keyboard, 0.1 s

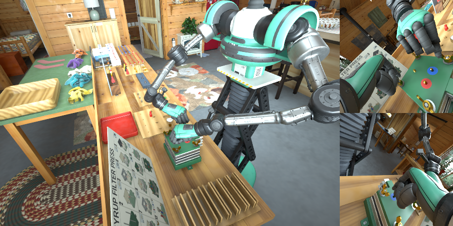R 40 576 701, 31 94 -14, 86 -35 -38, 0, tips 21 44 80, 18 47 124, 6 43 75, -10 40 66, -22 39 60. L -1 580 583, -33 94 8, 91 34 -22, 0, tips 21 -44 80, 18 -47 124, 7 -44 74, -10 -40 66, -22 -38 60. Base. Camera 719, -3 58 81, 100 5 0

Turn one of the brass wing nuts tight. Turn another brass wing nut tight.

R> f4 L> d1 f3
